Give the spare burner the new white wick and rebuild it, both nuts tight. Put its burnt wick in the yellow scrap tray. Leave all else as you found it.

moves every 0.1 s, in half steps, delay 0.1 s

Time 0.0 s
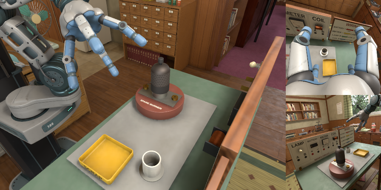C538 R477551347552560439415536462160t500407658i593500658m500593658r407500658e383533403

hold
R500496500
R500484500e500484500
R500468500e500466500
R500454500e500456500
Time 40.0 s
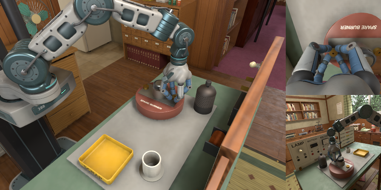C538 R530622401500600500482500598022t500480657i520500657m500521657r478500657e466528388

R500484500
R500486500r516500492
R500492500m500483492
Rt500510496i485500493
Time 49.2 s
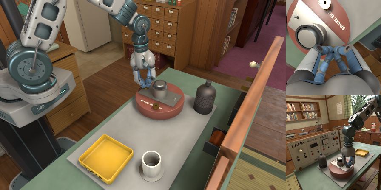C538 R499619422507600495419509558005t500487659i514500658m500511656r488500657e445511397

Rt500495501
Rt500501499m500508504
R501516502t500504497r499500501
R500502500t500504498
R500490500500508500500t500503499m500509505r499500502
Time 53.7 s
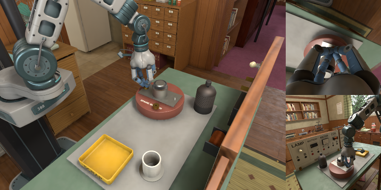C538 R499619423507600495580498560003t500489657i514500658m500511657r485500659e446509399

R502514499491380504500t500492504m500503501
R502514499490378507500t500492504r506500498
R502514499490378507500m500504502r506500497
R502514499492378506500t500492503m500505502r507500496
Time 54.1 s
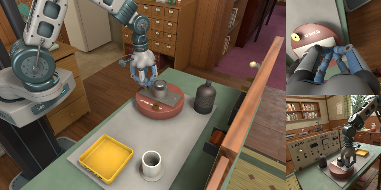C538 R499619423507600495505505600003t500488657i514500658m500510656r485500659e446510398

R502514499492378506500m500505503
R502514499492386506500m500506503e502512495
R503512501495428503500m500507504r508500497
R503512501498472501500m500508504r508500497
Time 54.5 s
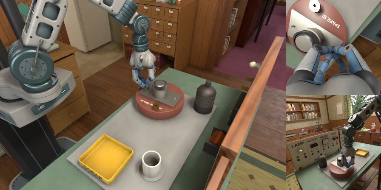C538 R499619423507600494427509568004t500486658i514500658m500510656r485500658e445511397

hold
Rt500503499m500509505
R500512500t500506497m500510505r507500496
R500506500m500511505
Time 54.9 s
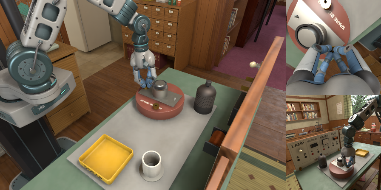C538 R499619423507600495420509559009t500481660i514500658m500510655r487500658e445511397

R500494500t500503499m500511506
R500488500502520499500m500512506
R499490498505566497500m500503502r504500498
R499496498508602494500m500496498r499500501
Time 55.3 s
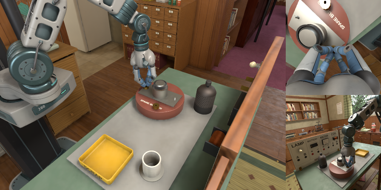C538 R499618423507600495423509563012t500487658i514500658m500518660r490500656e445511397

R500500500508616494500m500494497r498500501
R500500500508620494500r498500501
R500500500508620494500
R500500500508618494500
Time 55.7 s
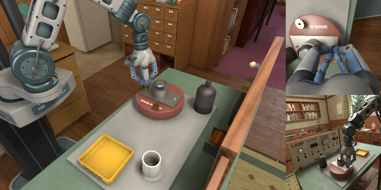C538 R499618423507600495494506600008t500487658i513500658m500514658r488500657e445510397

R500500500510618493500
R500500500510618493500
R500500500511618495500
R500500500509618496500
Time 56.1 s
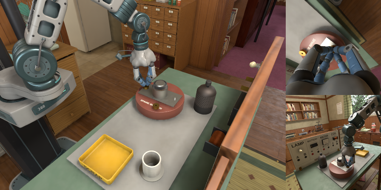C538 R499618423508600495573498568008t500487658i513500658m500514658r488500657e445509398

R500500500509618496500e502500499
R500500500508618494500
R499500498510620493500
R500500500510620493500
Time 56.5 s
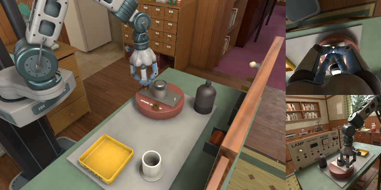C538 R499618423507600494599492487008t500487658i513500658m500514658r488500657e445508399

R500500500508618494500
R500500500508618494500
R500500500510618493500
R500500500510618493500
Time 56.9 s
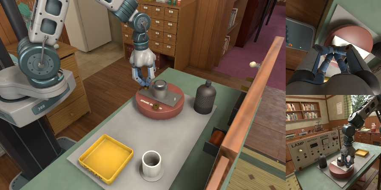C538 R499618423507600494552492415008t500487658i513500658m500514658r488500657e445507400

R499500498508618494500
R500500500508618494500
R500500500508618494500
R500506500508596494500e504502503
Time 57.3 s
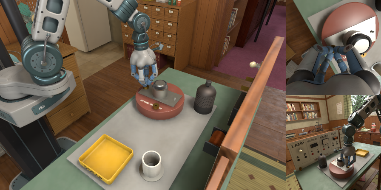C538 R499618423507600495468497405008t500487658i513500658m500514658r488500657e445506402

R500520500505550497500
R499524498500492500500
R499514498494434505500
R499514498490396507500
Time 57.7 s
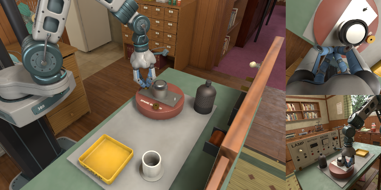C538 R500619423508600495434502425007t500488657i513500658m500514658r487500657e446507403

R499514498490382507500m500499499
R499512498490378507500m500498499r499500501
R499512498490378507500
R500512500490378507500i499500500
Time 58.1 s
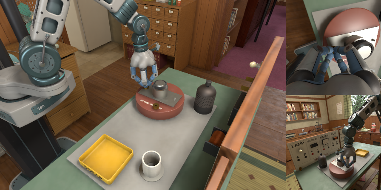C538 R499619423508600495509494401007t500487657i513500657m500514658r488500657e446508401

R500514500490378507500
R500514500488378508500
R499512498488378508500m500497499
R501512497490378507500
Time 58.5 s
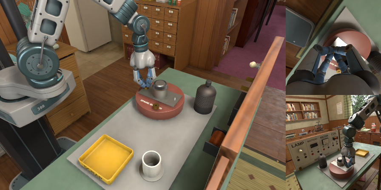C538 R499619423508600495583491444007t500488657i513500658m500514658r487500658e446508400

R500512500490378507500t500498501m500496498
R500512500490378507500
R500512500490378507500m500496498
R499512498490378507500i501500500r501500499
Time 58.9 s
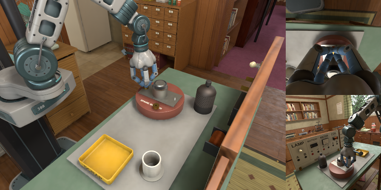C538 R499619423507600495595494529007t500487657i512500657m500514658r486500658e446509399

R499512498490378507500i501500501r502500499
R500512500489380505500m500496498
R500512500489380505500r503500498
R500512500490378507500
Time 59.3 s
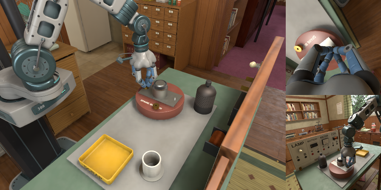C538 R499619423507600495538502592008t500487658i512500657m500513657r486500658e446510398

R500512500490378507500i501500501m500496499r503500498e502512495
R498512501489378505500t500501500i501500501m500496499r504500499
R497512499489378505500r504500499
R499512498492400506500t500502499
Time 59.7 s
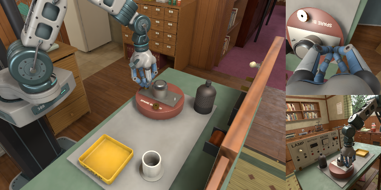C538 R499619423507600495453508588008t500486658i513500657m500512657r486500658e445511397

R499512498495446503500
Rt500503498r504500498
Rt500504498
hold
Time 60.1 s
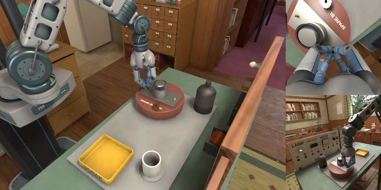C538 R499619423508600495419509558008t500485658i514500658m500512657r487500658e445511397

R499506498i499500500
R499494498t500505498m500498500
R499486498502520499500
R499488498505566497500
R500496500506604495500t500499500m500500499r501500500
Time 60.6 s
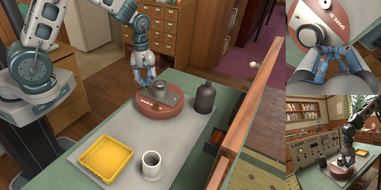C538 R499618423507600495423509563004t500488657i513500658m500512657r488500657e444511396

R501500502508616494500m500501500r499500500
R500500500508618494500
R499500498510620493500
R500500500510620493500r501500500
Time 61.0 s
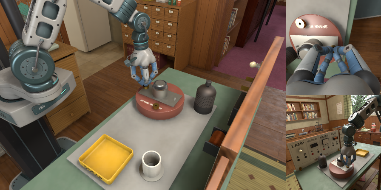C538 R499617423507600494493506600006t500487657i513500658m500513657r487500658e445510397

R501500502509618496500
R500500500509618496500
R500500500508618494500
R500500500510618493500e499500498
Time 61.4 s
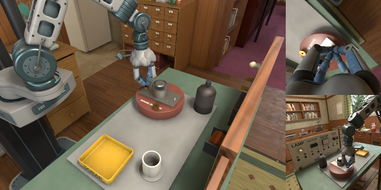C538 R499618423507600495573499569006t500487657i513500658m500513657r487500658e445509398

R500500500510618493500
R499500498508618494500
R500500500508618494500
R500500500510620493500
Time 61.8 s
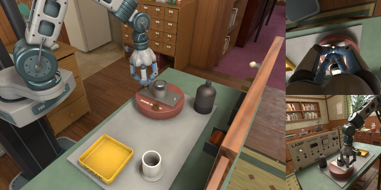C538 R499617423507600494599492488006t500487657i513500658m500513658r487500658e445508399

R499500498510620493500
R500500500511618495500
R501500502509618496500
R500500500508618494500
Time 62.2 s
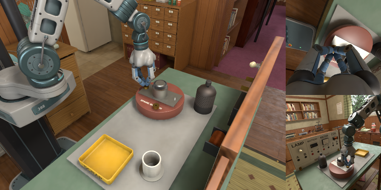C538 R499617423507600495553492415006t500487657i513500658m500513658r487500658e445507400

R499500498508618494500
R500500500508618494500
R500500500508618494500e499498503
R500506500506596495500
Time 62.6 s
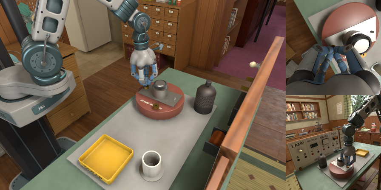C538 R499618423507600495468497405006t500487657i513500658m500513658r487500658e445506402

R499518498504550496500
R500522500500494500500
R498514501496434504500
R498514501492394506500t500499501i499500499
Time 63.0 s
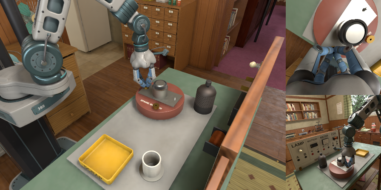C538 R500619423508600495434501425006t500488657i513500658m500513658r487500658e446507402

R498514501490380507500
R497514499488378508500t500498502
R497514499488378508500
R499514498490378507500m500498499
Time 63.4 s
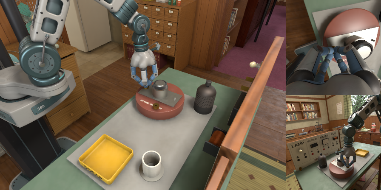C538 R500619423508600495509495401006t500489656i513500658m500514658r487500658e446508401

R499514498490378507500t500496503
R499514498490378507500t500495503m500497498
R499514498489378505500
R499514498489378505500t500494503m500499499
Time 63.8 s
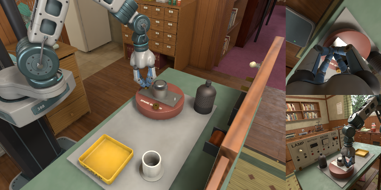C538 R499619423507600495583491445004t500490656i512500657m500513658r486500658e446508400

R499514498488378508500m500500501r501500499
R499514498488378508500t500493504i501500501
R499514498490380507500
R499516498490380507500t500493504
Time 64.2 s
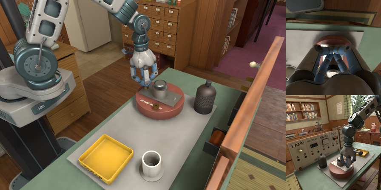C538 R499619423507600495595494530005t500489657i512500657m500513658r486500658e446509399

R499516498489378505500
R499516498489378505500t500492504i502500502
R499516498490378507500t500492503i503500502m500500499
R501516497490378507500
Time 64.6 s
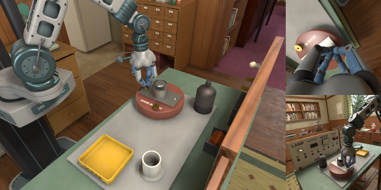C538 R499619423507600495538502593006t500488658i511500657m500513658r486500658e445510398

R501514497489378505500e499512494
R503514496491380504500i504500502
R503514496492380506500i504500502m500499500
R504514498494400505500i505500502
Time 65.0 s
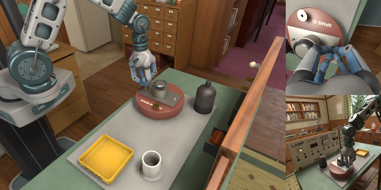C538 R499619423507600495452508588009t500486658i511500657m500513657r487500657e445511397

R504514498496446502500t500496502
R502514499i504500502
Rt500497501r499500501
hold
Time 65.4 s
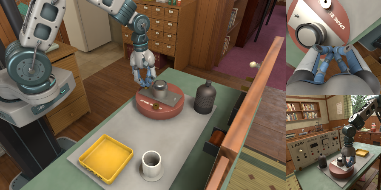C538 R499619423507600495419509558009t500485658i512500657m500513658r488500657e445511397

R502508499t500498501r499500502
R502494499i504500503
R502486499500520500500t500500501
R502488499505566497500t500503499i500500501r499500500
R500496500508604494500t500504498i497500498r500500499
